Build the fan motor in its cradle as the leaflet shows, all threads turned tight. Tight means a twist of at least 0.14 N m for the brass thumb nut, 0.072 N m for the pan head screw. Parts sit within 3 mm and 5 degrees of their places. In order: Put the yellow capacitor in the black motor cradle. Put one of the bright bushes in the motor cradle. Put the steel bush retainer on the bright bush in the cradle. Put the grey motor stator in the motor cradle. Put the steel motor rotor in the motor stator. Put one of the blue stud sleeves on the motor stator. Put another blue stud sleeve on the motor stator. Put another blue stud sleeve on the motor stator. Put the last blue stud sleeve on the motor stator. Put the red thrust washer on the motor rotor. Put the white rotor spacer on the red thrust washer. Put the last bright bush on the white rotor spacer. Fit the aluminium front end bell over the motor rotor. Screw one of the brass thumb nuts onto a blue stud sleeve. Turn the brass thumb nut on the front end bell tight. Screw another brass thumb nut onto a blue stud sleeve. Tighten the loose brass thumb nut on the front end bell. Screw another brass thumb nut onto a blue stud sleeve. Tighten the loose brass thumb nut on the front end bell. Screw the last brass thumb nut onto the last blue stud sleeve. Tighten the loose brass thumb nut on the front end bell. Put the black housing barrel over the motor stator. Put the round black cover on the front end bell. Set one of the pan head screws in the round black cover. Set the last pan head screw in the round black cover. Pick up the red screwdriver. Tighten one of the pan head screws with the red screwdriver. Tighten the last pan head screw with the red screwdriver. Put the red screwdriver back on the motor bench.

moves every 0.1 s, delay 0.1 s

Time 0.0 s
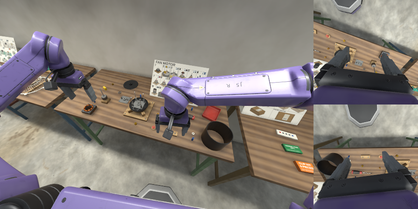C549 R513603306500600500401500513094e588525276 L415587339500600500401500513094e373563273 E507548

hold
R500497500 L500497500
R500490500e500491500 L500490500e500491500
R500481500e500482500 L500481500e500482500
R500474500e500474500 L500474500e500474500
R500473499e500472501 L500473499e500472499
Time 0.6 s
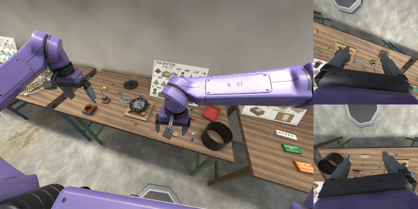C549 R513603306500600500401500513094e588525275 L415586339500600500401500513094e373563273 E507548

R500478499e500476501 L500478499e500477499
hold
hold
hold
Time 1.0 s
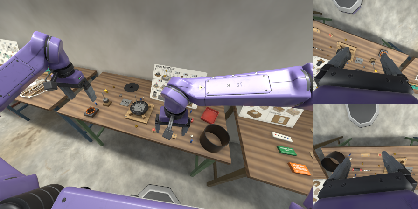C549 R513603306500600500401500513094e588525276 L415587339500600500401500513094e373563274 E507548

hold
hold
hold
B500500503
B500500510
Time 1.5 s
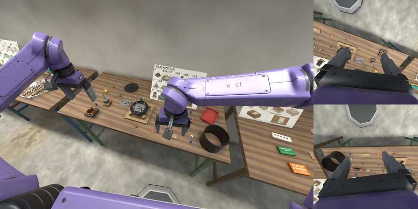C549 R513604306500600500401500513094e588525276 L415587339500600500401500513094e373563273 E507548

B500500520
B500500530
B500500539
L498500499 B500500547
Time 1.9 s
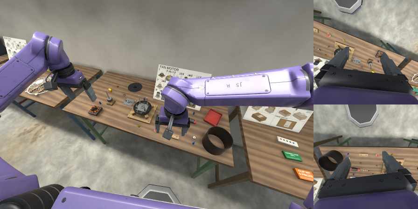C549 R513604306500600500401500513094e588525276 L415587339500600500401500513094e372563273 E507548

R499500500 B500500554
B500500561
B500500567
B500500573
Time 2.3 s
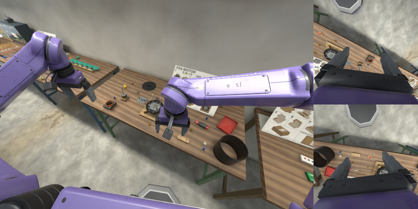C549 R513604306500600500401500513094e588525276 L414587339500600500401500513094e372563273 E507548

L499500499 B500500577
B500500581
B500500584
B500500586
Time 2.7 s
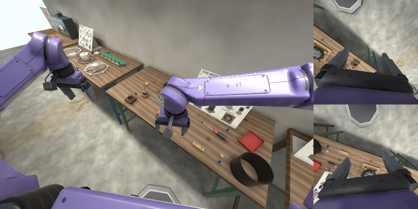C549 R513604306500600500401500513094e588525276 L414587339500600500401500513094e372563273 E507548

L500499499 B500500587
B500500587
B500500586
B500500583
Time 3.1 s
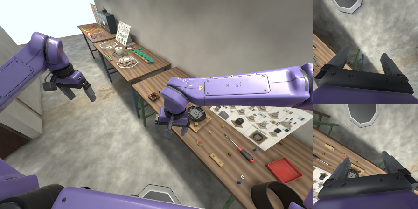C549 R513604306500600500401500513094e588525276 L414587339500600500401500513094e372564273 E507548

B500500580
B500500576
B500500571
L501500500 B500500564
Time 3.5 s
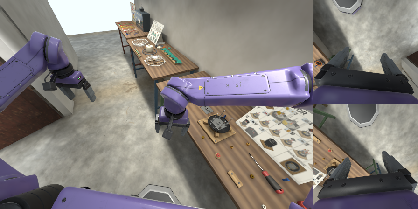C549 R513604306500600500401500513094e588525276 L414587339500600500401500513094e373564273 E507548

B500500558
B500500551
B500500543
B500500534
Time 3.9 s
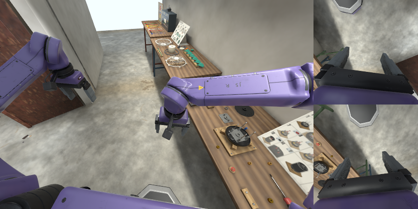C549 R513604306500600500401500513094e588525276 L414587339500600500401500513094e373564273 E507548

L502499500 B500500525
B500500516
R502500500 L503499501 B500500508
L502500501 B504500502
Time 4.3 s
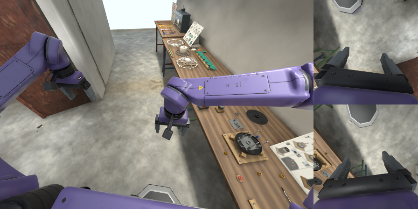C549 R513604306500600500401500513094e588525276 L415587339500600500401500513094e373563273 E507548

B512500500
R501500501 B522500499
B532500499
B541500500
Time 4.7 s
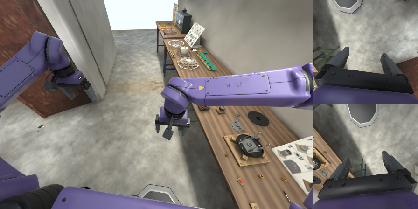C548 R513603306500600501401500513094e588525277 L415587340500600501401500513094e373564275 E507548

B549500500
B556500500
B561500500
B566500500
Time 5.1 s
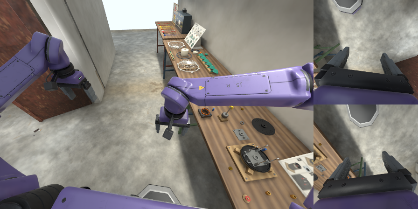C549 R513603306500600500401500513094e588525276 L415587339500600500401500513094e373563274 E507548

B570500500
B573500500
B573500500
B572500500
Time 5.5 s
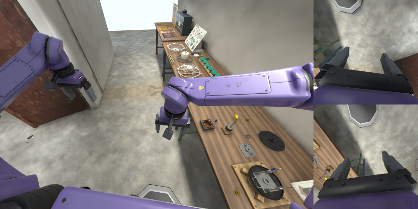C549 R513603306500600500401500513094e588525276 L415587339500600500401500513094e373563274 E507548

B571500500
B568500501
B563500501
B557500500
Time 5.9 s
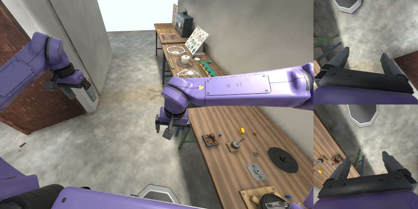C549 R513604306500600500401500513094e588525275 L415587339500600500401500513094e373563273 E507548

B550500500
B542500500
B533500500
B524500500
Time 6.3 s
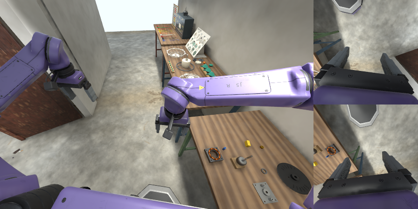C549 R513604305500600500401500513094e588525275 L415588339500600500401500513094e373563272 E507548

B515500500
hold
B501500495
B499500488
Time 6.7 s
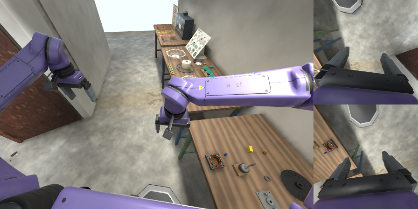C549 R513604305500600500401500513094e588525275 L415587339500600500401500513094e373563273 E507548

B499500479
L502500501 B500500472
B500500465
L502500502 B500500458
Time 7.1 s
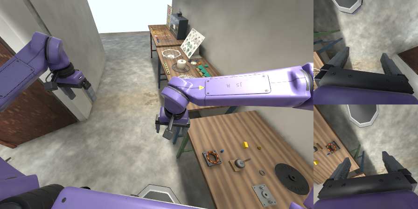C549 R513603306500600500401500513094e588525276 L415587339500600500401500513094e373563274 E507548

R501500500 B500500451
B500500445
B500500439
R502500500 B500500433
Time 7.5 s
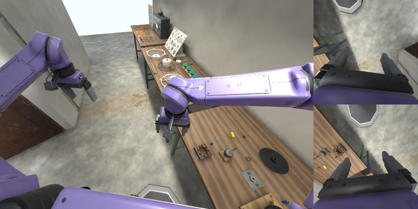C549 R513604306500600500401500513094e588525276 L415587339500600500401500513094e373563274 E507548

L501500501 B500500428
B500500424
B500500421
L501499499 B500500418
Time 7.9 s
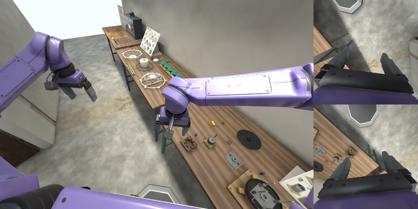C549 R514604306500600500401500513094e588525275 L415587339500600500401500513094e373563274 E507548

B500500415
B500500413
B500500411
L501500500 B500500411
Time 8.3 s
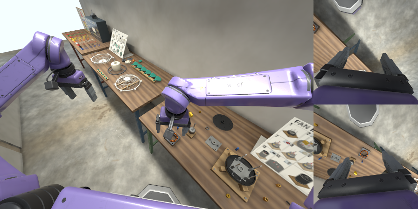C549 R514604306500600500401500513094e588525275 L415587339500600500401500513094e373563274 E507548

B500500411
B500500412
B500500414
B500500416
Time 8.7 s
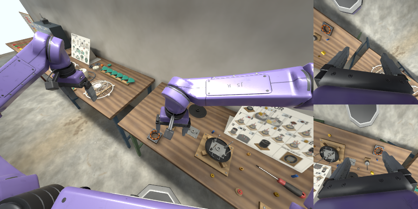C549 R514604306500600500401500513094e588525275 L415587340500600500401500513094e373563274 E507548

B500500419
B500500422
B500500427
B500500432
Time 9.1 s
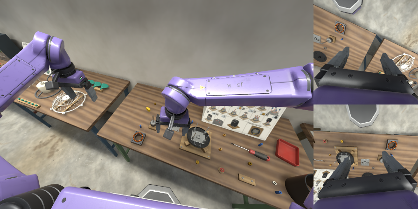C549 R514604306500600500401500513094e588525275 L415587340500600500401500513094e373563274 E507548

L499499499 B500500438
B500500443
B500500449
L499500499 B500500456
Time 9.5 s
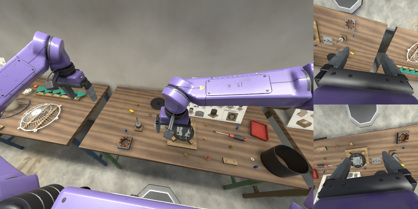C549 R514604306500600500401500513094e588525275 L415587340500600500401500513094e373563274 E507548

B500500463
R499500500 B500500470
L499500499 B500500478
B500500486
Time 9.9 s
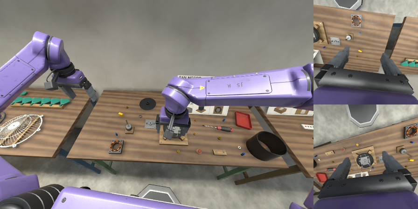C549 R514604306500600500401500513094e588525275 L415587339500600500401500513094e373563274 E507548

R498500500 L498500499 B500500493
hold
hold
hold
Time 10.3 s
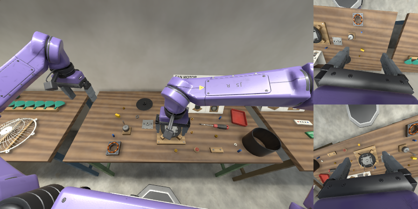C549 R513604306500600500401500513094e588525276 L415587339500600500401500513094e373563274 E507548

hold
hold
E496504
E485519
E471535
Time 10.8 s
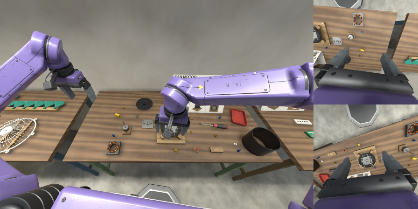C549 R513603306500600500401500512094e588525276 L414587339500600500401500512094e372563273 E507549

E468539
E477529
hold
hold
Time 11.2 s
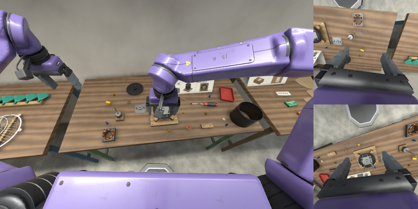C557 R504601310500600500400500501094e582522288 L402585331500600500400500501094e368561261 E501557

hold
hold
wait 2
L500512506500508500482
L501525513500517500464
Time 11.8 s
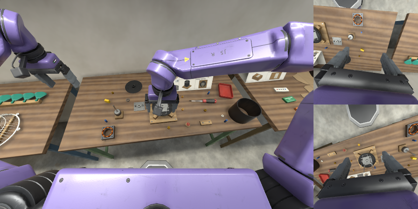C558 R504601310500600500400500500094e581522289 L402584331500600500400500501094e368560260 E500557

L501539521500527500500
L501548526500534500482
L501553528500537500500
L501554529500539500494
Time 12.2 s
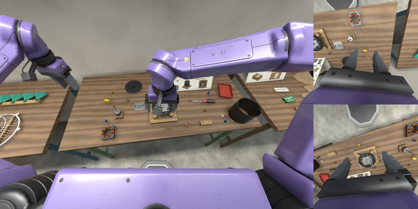C558 R504601310500600500400500500094e581522289 L402594336500600500403500523040e369562262 E500557

L501555529501539500500
L501555529501539500500
L501556529501539500500
L501556530501539500500
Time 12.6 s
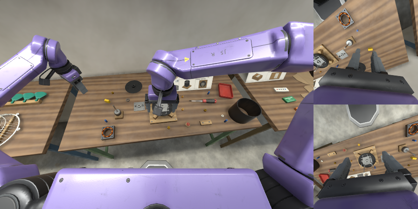C558 R504601310500600500400500500094e581522289 L402610344500600499420500560034e371565267 E500557

L501556530501539500500
L501555530501539500500
L501555529501540500500
L501555529501540500500
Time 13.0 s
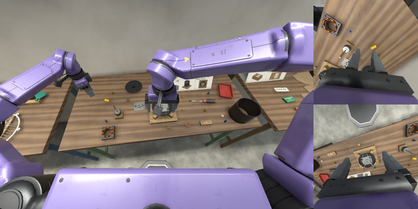C558 R504601310500600500400500500094e581522289 L402627353500600500450500587034e374568275 E500557

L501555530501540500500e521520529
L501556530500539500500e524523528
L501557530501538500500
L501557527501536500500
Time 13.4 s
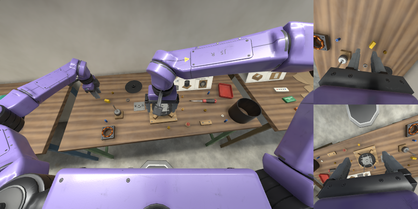C558 R504601310500600500400500500094e581522289 L403644362500600499490501599034e380573283 E500557

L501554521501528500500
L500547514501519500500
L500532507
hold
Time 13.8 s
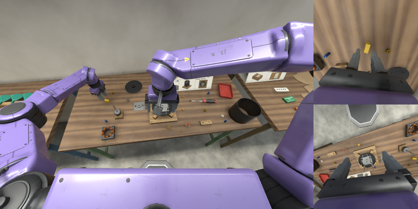C558 R504601310500600500400500500094e581522289 L403661369500600499522501598034e388581291 E500557

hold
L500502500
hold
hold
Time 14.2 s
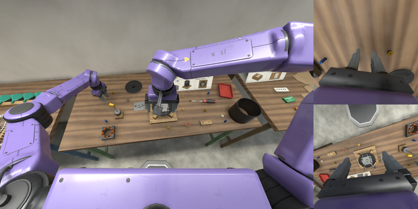C558 R504601310500600500400500500094e581522289 L403665370501600500526500597034e390583292 E500557

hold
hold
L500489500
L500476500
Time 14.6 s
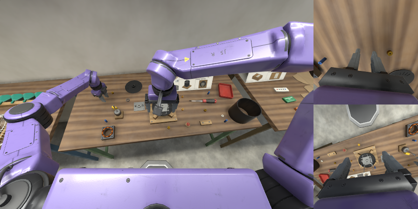C558 R504601310500600500400500500094e581522289 L403665370500600500526500597034e390583292 E500557

L500460500
L500450500
L501451500
L501459500
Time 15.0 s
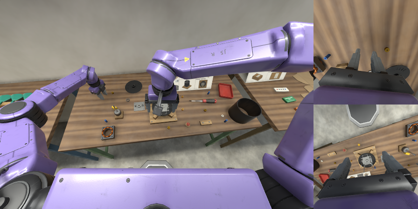C558 R504601310500600500400500500094e581522289 L403656370500600500526500597034e388579290 E500557

L500473499
hold
hold
hold
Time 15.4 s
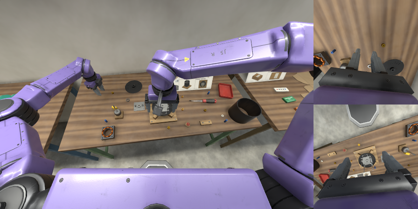C558 R504601310500600500400500500094e581522289 L403645370500600500526500597034e386574290 E500557

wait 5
L501500501
hold
hold
hold
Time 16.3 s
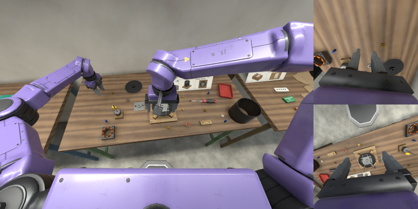C558 R504601310500600500400500500094e581522289 L403645370500600500526500597034e386574290 E500557

hold
L507507493
L515515485500501501500
L524526475
L531533468
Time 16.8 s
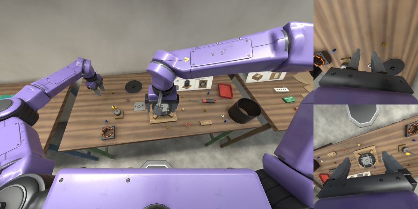C558 R504601310500600500400500500094e581522289 L405647369500600500526500597034e386574289 E500557

L533536465
L532536467
L525533474
L517531483
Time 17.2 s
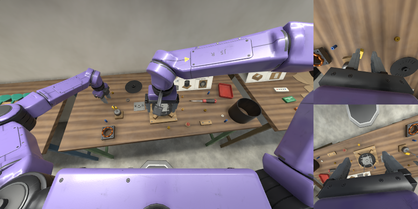C558 R504601310500600500400500500094e581522289 L414657360499600500527500596034e383578286 E500557

L509522490
L504513496
hold
hold
